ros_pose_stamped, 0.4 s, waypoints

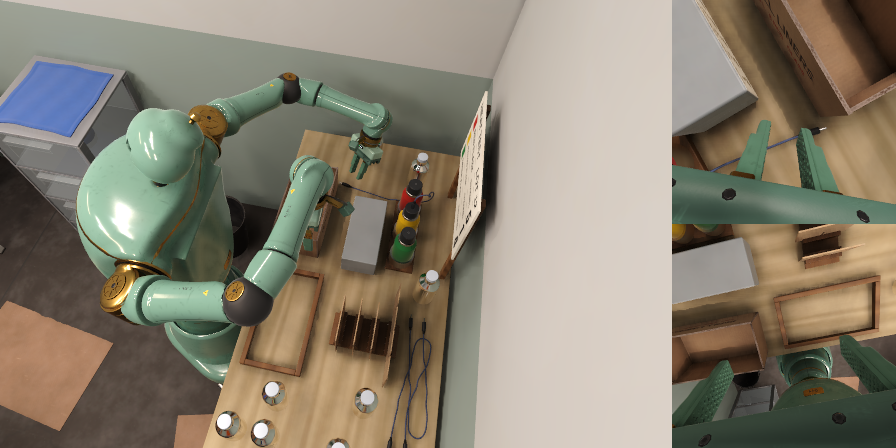R 411 30 373, 0 0 -100, 0 -100 0, 110. L 475 396 126, -20 -35 -91, -72 69 -11, 28. Base. Camera 547 -517 1355, -7 50 -87, 98 18 2
right_pose: {position: {x: 0.4106, y: 0.0305, z: 0.3729}, orientation: {x: 1.000, y: 0.000, z: -0.001, w: 0.000}}
right_gripper: {position: 0.1100}
left_pose: {position: {x: 0.4751, y: 0.3962, z: 0.1264}, orientation: {x: 0.373, y: -0.904, z: 0.127, w: 0.164}}
left_gripper: {position: 0.0283}
base: {forward: 0.0000, left: 0.0000, turn_left: 0.000}

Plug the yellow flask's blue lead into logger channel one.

right_pose: {position: {x: 0.4106, y: 0.0303, z: 0.3729}, orientation: {x: 1.000, y: 0.000, z: 0.000, w: 0.000}}
left_pose: {position: {x: 0.4622, y: 0.4158, z: 0.0989}, orientation: {x: 0.167, y: -0.975, z: 0.092, w: 0.114}}
base: {forward: -0.0001, left: 0.0000, turn_left: 0.000}
